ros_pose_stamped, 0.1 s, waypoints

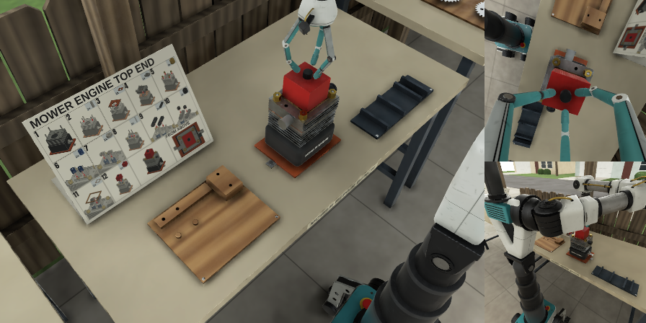R 481 -159 285, 1 -1 -100, 96 -28 1, 42, tips 0 -27 200, 24 14 199, -24 14 200. Base. Camera 36 609 1024, 40 -47 -79, -76 -65 0
pose: {position: {x: 0.4811, y: -0.1591, z: 0.2847}, orientation: {x: 0.801, y: 0.598, z: 0.003, w: 0.007}}
gripper: {position: 0.0418}
thumb: {thumb_x: 0.0000, thumb_y: -0.0274, thumb_z: 0.1996}
index: {index_x: 0.0235, index_y: 0.0136, index_z: 0.1993}
middle: {middle_x: -0.0238, middle_y: 0.0135, middle_z: 0.1998}
base: {forward: 0.0000, left: 0.0000, turn_left: 0.000}

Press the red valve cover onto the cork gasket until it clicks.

pose: {position: {x: 0.4808, y: -0.1592, z: 0.3158}, orientation: {x: 0.801, y: 0.599, z: 0.002, w: 0.004}}
thumb: {thumb_x: 0.0000, thumb_y: -0.0273, thumb_z: 0.1997}
index: {index_x: 0.0236, index_y: 0.0133, index_z: 0.1992}
middle: {middle_x: -0.0237, middle_y: 0.0134, middle_z: 0.1999}
base: {forward: 0.0001, left: 0.0000, turn_left: 0.000}
